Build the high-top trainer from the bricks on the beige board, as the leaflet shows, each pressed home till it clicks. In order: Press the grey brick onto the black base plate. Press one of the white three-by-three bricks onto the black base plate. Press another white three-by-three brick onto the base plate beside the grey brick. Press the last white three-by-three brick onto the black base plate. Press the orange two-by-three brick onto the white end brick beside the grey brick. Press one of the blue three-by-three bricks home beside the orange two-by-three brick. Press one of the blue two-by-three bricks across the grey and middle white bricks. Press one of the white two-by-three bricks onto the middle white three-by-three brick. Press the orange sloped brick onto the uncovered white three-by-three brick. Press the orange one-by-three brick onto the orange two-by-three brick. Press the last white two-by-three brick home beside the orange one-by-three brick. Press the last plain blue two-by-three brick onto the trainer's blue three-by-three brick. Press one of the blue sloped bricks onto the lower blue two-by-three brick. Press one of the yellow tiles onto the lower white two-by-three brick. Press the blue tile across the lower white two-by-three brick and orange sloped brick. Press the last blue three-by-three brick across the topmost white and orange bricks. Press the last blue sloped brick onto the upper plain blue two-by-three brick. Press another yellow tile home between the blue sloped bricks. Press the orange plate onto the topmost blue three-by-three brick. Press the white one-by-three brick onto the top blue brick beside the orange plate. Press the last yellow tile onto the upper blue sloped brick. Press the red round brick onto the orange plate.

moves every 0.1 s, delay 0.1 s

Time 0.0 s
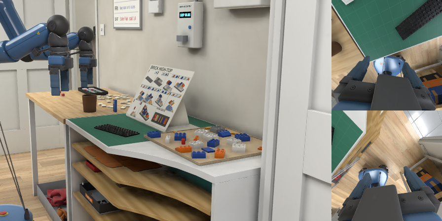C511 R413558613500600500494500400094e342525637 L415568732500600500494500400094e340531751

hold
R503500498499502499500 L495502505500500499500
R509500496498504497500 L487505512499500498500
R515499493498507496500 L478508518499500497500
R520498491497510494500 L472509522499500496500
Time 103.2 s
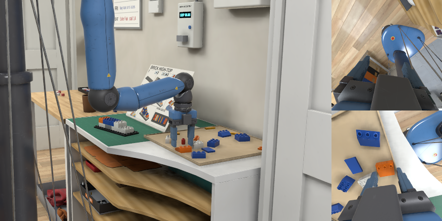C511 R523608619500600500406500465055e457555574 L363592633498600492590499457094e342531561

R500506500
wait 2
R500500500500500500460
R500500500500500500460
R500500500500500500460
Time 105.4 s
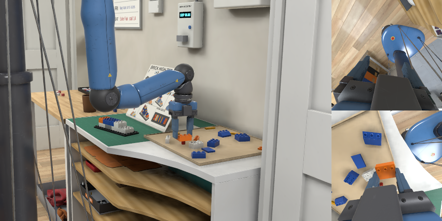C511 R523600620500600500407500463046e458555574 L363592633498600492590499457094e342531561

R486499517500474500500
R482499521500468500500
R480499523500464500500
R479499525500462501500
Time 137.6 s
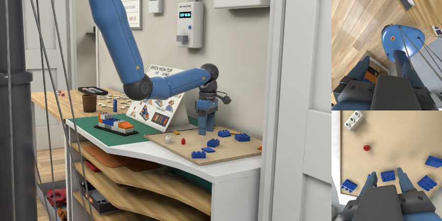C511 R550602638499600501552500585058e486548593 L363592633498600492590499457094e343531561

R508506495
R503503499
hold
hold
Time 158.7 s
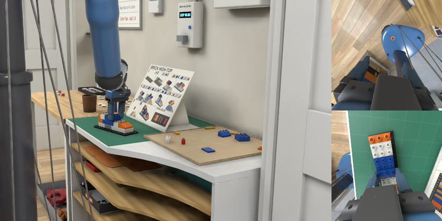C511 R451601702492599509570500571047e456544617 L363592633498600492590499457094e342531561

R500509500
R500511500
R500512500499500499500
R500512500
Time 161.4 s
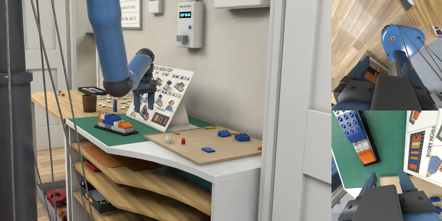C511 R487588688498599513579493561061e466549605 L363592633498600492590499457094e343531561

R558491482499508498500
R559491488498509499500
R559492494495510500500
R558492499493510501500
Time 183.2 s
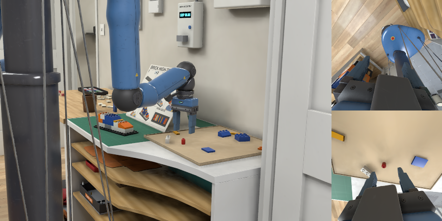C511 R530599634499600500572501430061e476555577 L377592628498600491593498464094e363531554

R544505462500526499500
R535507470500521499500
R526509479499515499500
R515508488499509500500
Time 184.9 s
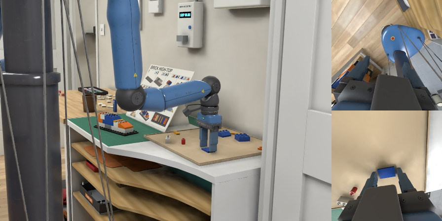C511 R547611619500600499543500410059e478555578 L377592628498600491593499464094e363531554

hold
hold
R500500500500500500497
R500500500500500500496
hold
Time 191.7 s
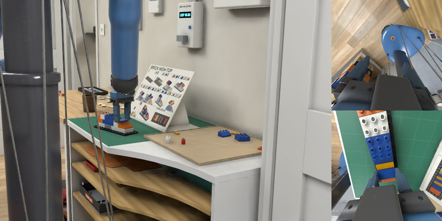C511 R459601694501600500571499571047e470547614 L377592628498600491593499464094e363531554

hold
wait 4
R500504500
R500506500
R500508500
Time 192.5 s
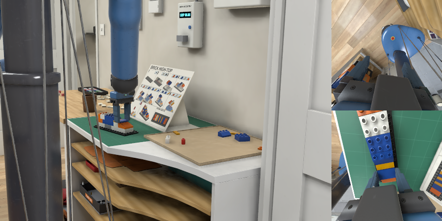C511 R459602694501600501571499571047e470546614 L377592628498600492593499464094e363531554

R500510500
R500511500
R500512500
hold
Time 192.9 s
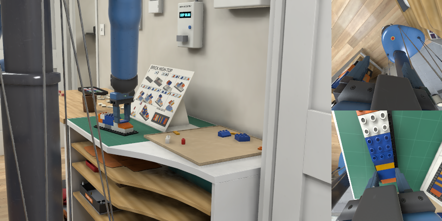C511 R459602694501600501571498571047e470546615 L377592627498600492593499464094e363531554

hold
hold
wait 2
R500505500
R500499500499500501511
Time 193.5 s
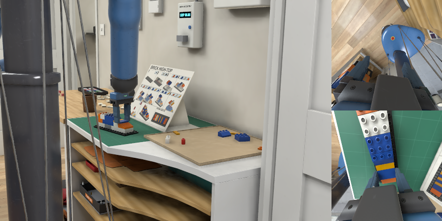C511 R459602694501600501571498571047e470546615 L377592627498600492593499464094e363532554

R500498500
hold
hold
hold
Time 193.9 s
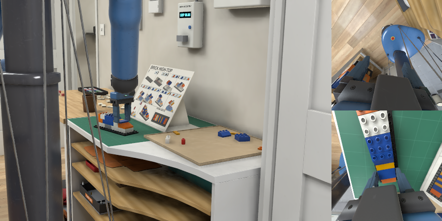C511 R459602694501600500571500571058e470546615 L377592628498600491593499464094e363532554

hold
R500499500
R500496501
R501492500
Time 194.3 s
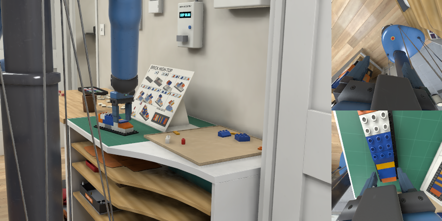C511 R459601694500600500571500571058e470546615 L377592628498600491593499464094e363531554

R503486499
R508483496500501500500
R521484493500503500500
R534488490500505500503
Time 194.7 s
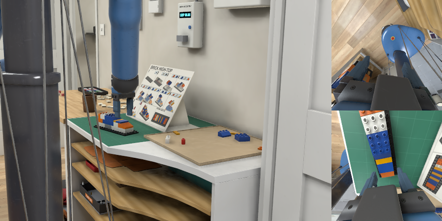C511 R464595692500600500572500569058e472547613 L377592628498600491593498464094e363531554

R547494487500506500500
R556501483500507500500
R561504482500508500500
R562504481500508500500
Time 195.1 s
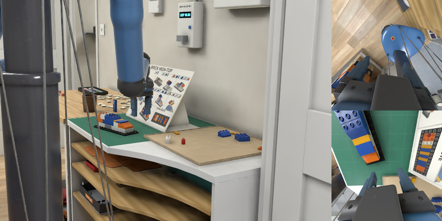C511 R488594686500600500579500561061e479549607 L377592628498600491593499464094e363531554

R562504481500508499500
R563504481499508499500
R563504482499508499500
R563504482500508499500
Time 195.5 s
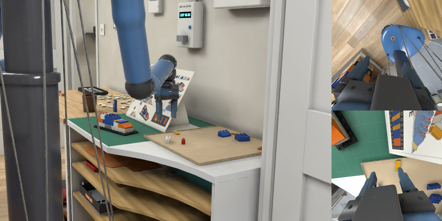C511 R512595679500600500585500553061e484550605 L377592628498600491593498464094e363531554

R563504482500508500500
R563504482500508500500
R563504482500508499500
R563504482500508499500
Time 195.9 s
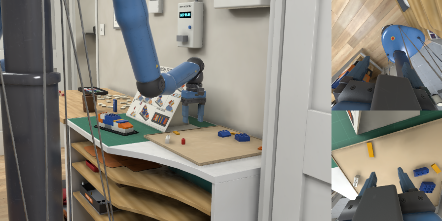C511 R543597670499600500592501540061e497548606 L377592628498600491593499464094e363531554

R563504482500509499500
R563504482500509499500
R561504483500508499500
R557505484500507499500
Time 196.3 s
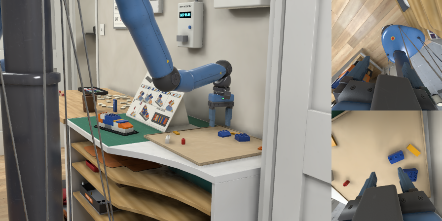C511 R567599663499600500596500530061e507543608 L377592628498600491593498464094e363531554

R546507487500506499500
R534508491500504499500
R519508495
R508506498500501499500
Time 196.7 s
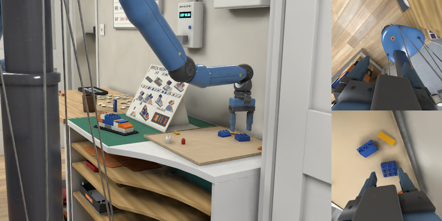C511 R585603658500600500598500522061e522534611 L377592628498600491593499464094e363531554

hold
hold
R500500501500500500500
hold
hold
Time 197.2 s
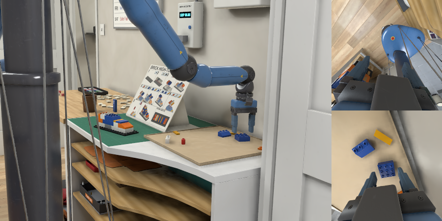C511 R586604658500600500598500522061e522534611 L377592628498600491593499464094e363531554

hold
R500506500
R500512501499499500500
R499514501
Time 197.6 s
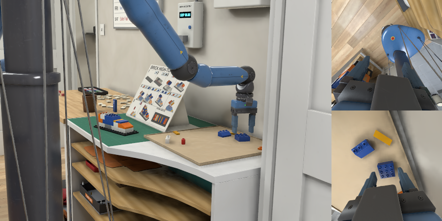C511 R586605658500600500598500522061e522534611 L377592628498600491593499464094e363531554

R500513500
R500508500
hold
hold
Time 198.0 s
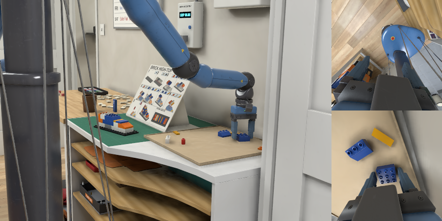C511 R586610659500600499597500522061e524532612 L377592628498600491593499464094e363531554

R500500499500500500460
R500500499500500500460
R500500500500500500460
hold
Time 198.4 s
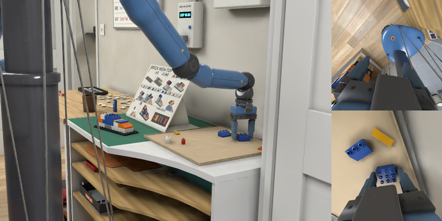C511 R586610658500600499597500522056e524532612 L377592628498600491593499464094e363531554

R500499500500500500460
R500499500500500500490
R500499500500500500490
R500497500500500500490
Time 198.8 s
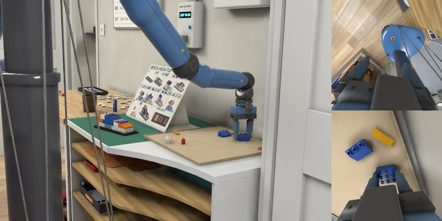C511 R586610658500600499597500522046e524532612 L377592628498600491593499464094e363531554

R500494500
R500488500
R500483500
R500481500
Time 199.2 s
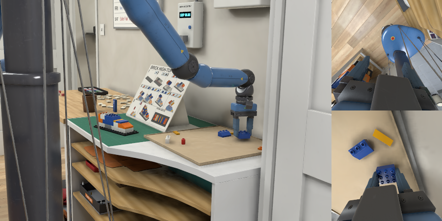C511 R586605659500600499597500522046e523533612 L377592628498600491593499464094e363531554

R500483500
R500487500
R500492500
R500496500
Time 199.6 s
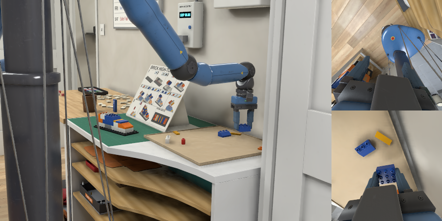C511 R586600659500600499597500522046e522534611 L377592628498600491593499464094e363531554

hold
hold
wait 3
R492499502
R483498505500499500500
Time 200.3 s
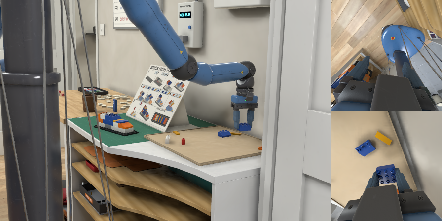C511 R586599659500600499597500522046e522534611 L377592628498600491593499464094e363531554

R469497511500498500500
R457495516500497500500
R445494519500496500500
R438493521500496501500
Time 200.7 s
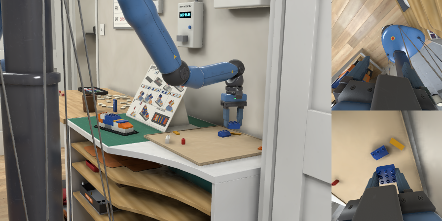C511 R573598663500600500597500525046e513540610 L377592628498600491593499464094e363531554

R435493523500496501500
R435493523500496501500
R435494523500496501500
R435493523499496501500
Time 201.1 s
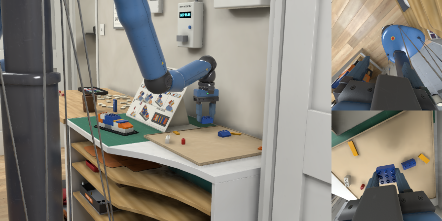C511 R545595672501600500595500531046e498546608 L377592628498600491593499464094e363531554

R435493523499496501500
R435493523500496501500
R435493524500495501500
R435493524500495501500
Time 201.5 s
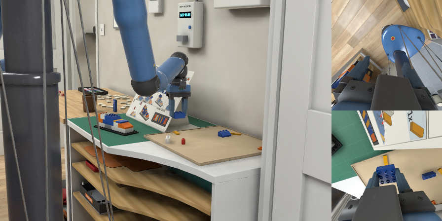C511 R513592683500600499593500538046e486548610 L377592628498600491593499464094e363531554

R435494525500495501500
R436496526500494501500
R436497528500491500500
R437498530501489500500
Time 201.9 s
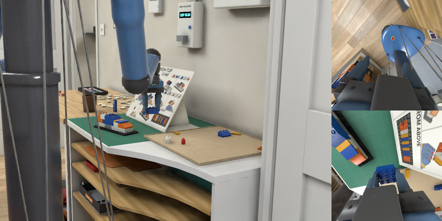C511 R485589693500600498589500546046e477545617 L377592628498600491593499464094e363531554

R437499531501489501500
R438500531501488501500
R440501530501488501500
R444503528501489500500
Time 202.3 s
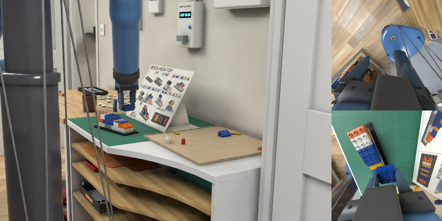C511 R457590706501600499579500561046e467538629 L377592628498600491593499464094e363531554

R454505523500491500500
R466507517500493501500
R481507510501496501500
R493505505
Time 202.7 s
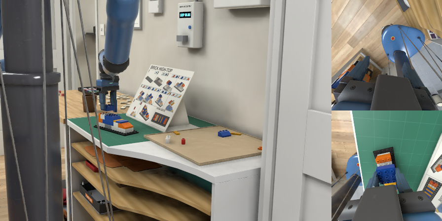C511 R439592714501600499571500570046e459529638 L377592628498600491593499464094e363531554

R498503502
hold
hold
hold
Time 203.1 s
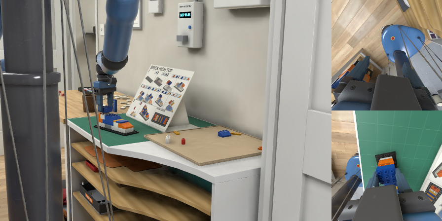C511 R438594715500600500571500571046e458528638 L377592628498600491593499464094e363531554

hold
hold
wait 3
R500502501500499500500
R501504501
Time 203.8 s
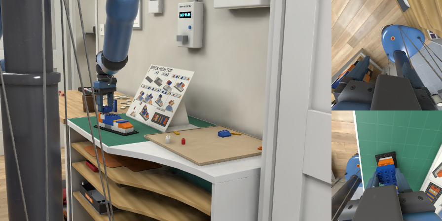C511 R438594715500600500570500571046e458528638 L377592628498600491593499464094e363531554

R501504501
R500503500
R500503500
R500503500
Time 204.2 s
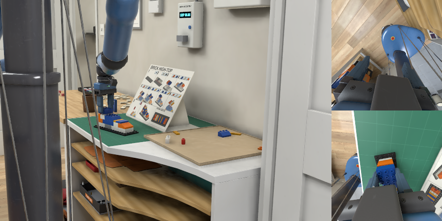C511 R438596715500600499570500571046e458528639 L377592628498600491593499464094e363531554

hold
R500502500
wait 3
R500504500
R500507500
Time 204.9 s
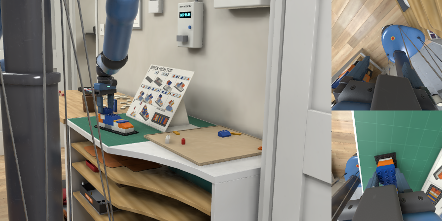C511 R438596715500600500570500571046e458528639 L377592628498600492593499464094e363531554

R500509500
R500512500
R500514500
R500516500
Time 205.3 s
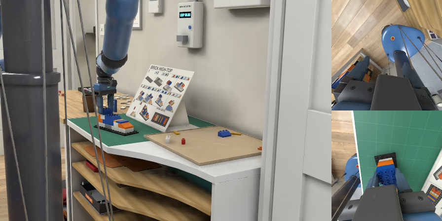C511 R438597715500600500570500571046e458527640 L377592627498600492593499464094e363531554

hold
hold
hold
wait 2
R500506499
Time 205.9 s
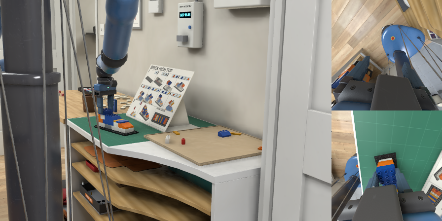C511 R438597715500600500570500571046e458526640 L377592627498600492593499464094e363531554

R500500499500500500512
R500498500
hold
hold
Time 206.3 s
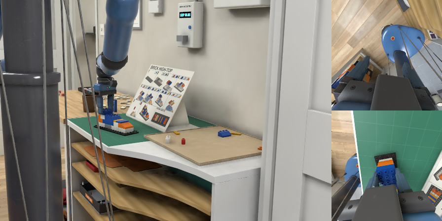C511 R438596716500600499570500571046e458528639 L377592628498600491593498464094e363532554

hold
hold
R500500500
R500496500
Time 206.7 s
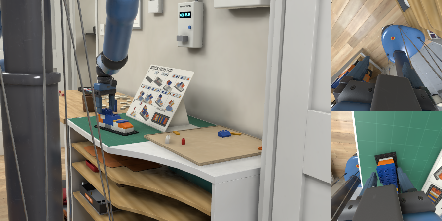C511 R438596715500600500570500571058e458528639 L377592628498600492593499464094e363531554

R501492500
R504487498
R510484494
R521486488
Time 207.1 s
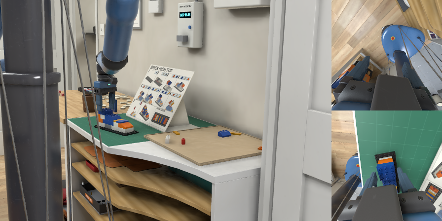C511 R439593715500600500570500571058e459529638 L377592628498600491593499464094e363531554

R533491483500501500500
R545498477500502500500
R553503473500502500500
R556506470499502499500
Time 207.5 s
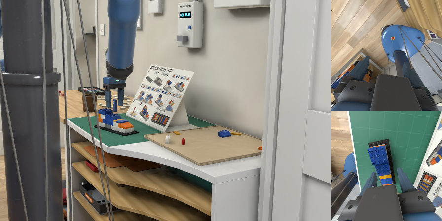C511 R452588708500600500571500570058e466537630 L377592628498600491593498464094e363531554

R557507470499502499500
R557507470500502499500
R557506470500502499500
R557506470499502500500
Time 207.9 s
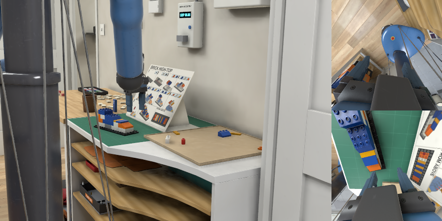C511 R477591696501600500573499568058e476546617 L377592628498600491593498464094e363531554

R557507470499502500500
R557507470499502499500
R557506470500502499500
R557506471500502499500
